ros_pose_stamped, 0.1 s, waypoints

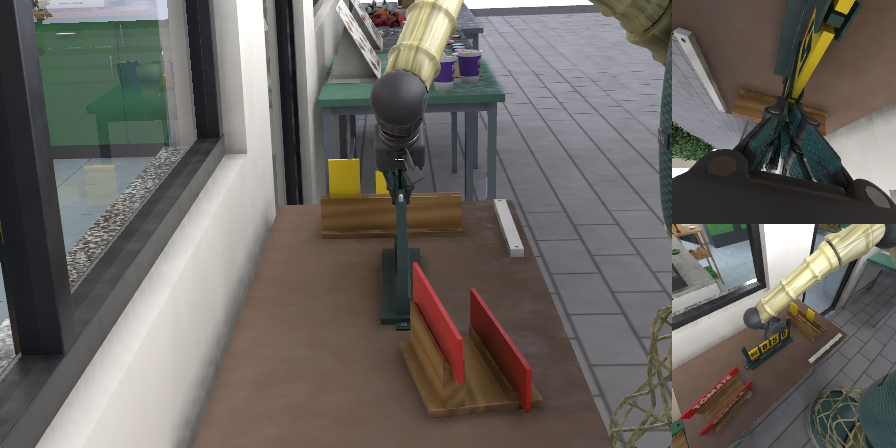R 675 108 144, -1 -61 -79, 100 -2 0, 5. Camera 708 1708 611, 5 -95 -31, -100 -4 -4
pose: {position: {x: 0.6751, y: 0.1083, z: 0.1443}, orientation: {x: 0.674, y: 0.663, z: -0.231, w: 0.228}}
gripper: {position: 0.0050}

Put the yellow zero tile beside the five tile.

pose: {position: {x: 0.6750, y: 0.1086, z: 0.1437}, orientation: {x: 0.675, y: 0.663, z: -0.232, w: 0.227}}
gripper: {position: 0.0283}
